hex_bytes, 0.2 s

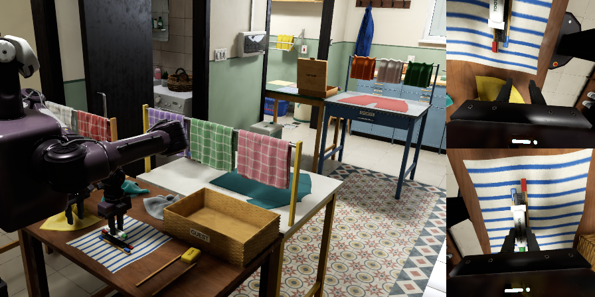R -357 772 1236, 0 100 0, 61 0 79, 21. L -517 756 1281, 0 100 0, -54 0 -84, 35. Base. Camera 839, 1 34 94, 100 -3 0

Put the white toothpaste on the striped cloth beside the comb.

85E81A86C8038187E3D2C7FC800801800800800ADA800800800
